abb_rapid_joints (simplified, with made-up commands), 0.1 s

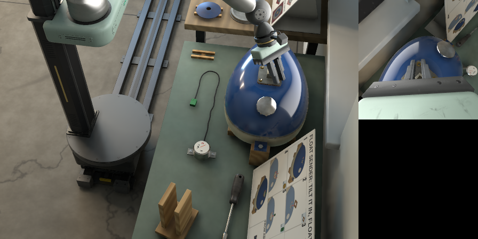R joints 22 51 13 73 -47 34 61, 747 -242 229, 40 -37 -84, -68 -73 0, 14. Torso joints 583. Camera 680 -1315 1399, -14 59 -80, 98 19 -4
MoveAbsJ [21.8,51.2,12.8,73.3,-47.3,33.8,61.4], v10, fine, tool0;
g_MoveTo 14.2;
Set_torso [582.9];

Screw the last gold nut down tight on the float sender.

MoveAbsJ [30.2,54.5,24.7,68.0,-41.5,40.2,39.5], v500, fine, tool0;
g_MoveTo 24.2;
